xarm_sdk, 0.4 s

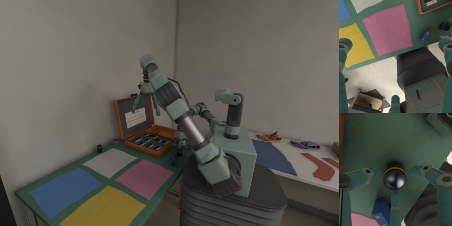R 331 -258 50, 0 0 -100, -94 34 0, 57, tips 0 -37 146, 31 18 147, -31 18 147. L 453 -1 396, 0 0 -100, 0 -100 0, 142, tips 0 82 147, 71 -41 147, -71 -41 147. Base. Camera 92 736 622, 30 -91 -28, -95 -32 4
right.set_servo_cartesian([330.8, -257.8, 50.2, -179.9, 0.2, -109.9])
right.set_gripper_position(342)
right.move_thumb(0.0, -37.3, 146.3)
right.move_index(31.3, 18.3, 146.9)
right.move_middle(-31.4, 18.3, 146.9)
left.set_servo_cartesian([453.3, -0.5, 395.6, -179.9, 0.1, 0.0])
left.set_gripper_position(850)
left.move_thumb(0.0, 82.0, 146.6)
left.move_index(71.1, -41.0, 146.5)
left.move_middle(-71.1, -41.0, 146.5)
base.move(0.0, 0.0, 0.0)

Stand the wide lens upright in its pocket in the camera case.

right.set_servo_cartesian([330.6, -257.8, 46.6, -179.8, 0.2, -109.9])
right.set_gripper_position(349)
right.move_thumb(0.0, -37.3, 146.2)
right.move_index(31.6, 18.6, 147.0)
right.move_middle(-31.6, 18.6, 147.0)
left.set_servo_cartesian([453.3, -0.4, 395.6, -179.9, 0.2, 0.0])
base.move(0.2, 0.1, 0.0)
